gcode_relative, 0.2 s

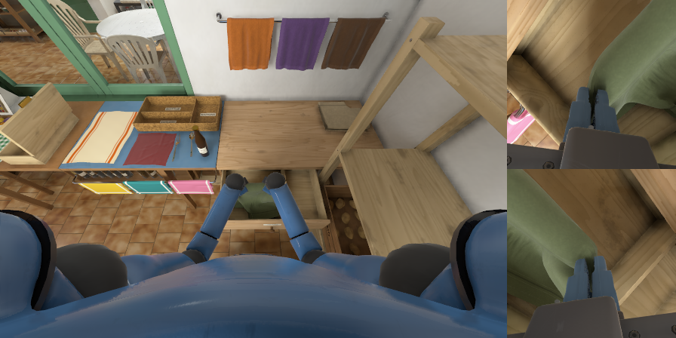R 510 -85 814, 38 2 -93, 79 -53 31, 8. L 505 67 815, 37 -3 -93, -79 -53 -30, 8. Base. Head 0 58. Camera 100 0 1639, 53 0 -85, 0 -100 0

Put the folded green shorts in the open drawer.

T1 G91 G1 X10.5 Y0.6 Z-13.2 A-0.2 B0.1 C0.0 S4.4
T2 G91 G1 X10.7 Y-0.3 Z-13.1 A0.4 B0.0 C0.0 S7.9
